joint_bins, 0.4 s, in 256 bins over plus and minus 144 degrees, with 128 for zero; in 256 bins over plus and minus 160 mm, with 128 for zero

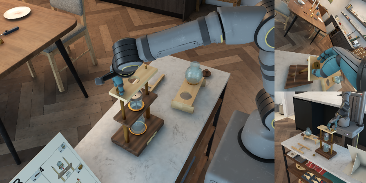R joints -25 13 4 96 -39 64 85, 493 133 308, -1 1 -100, 76 -65 -1, 33, tips 13 17 105, 18 62 106, 3 63 105. Torso joints 574. Base. Camera 117 589 843, 41 -60 -69, -85 -52 -5

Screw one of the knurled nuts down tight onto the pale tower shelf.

137 123 128 134 159 110 69 105 128 128 128 128 128 128 128 128 128 128 128 128 128
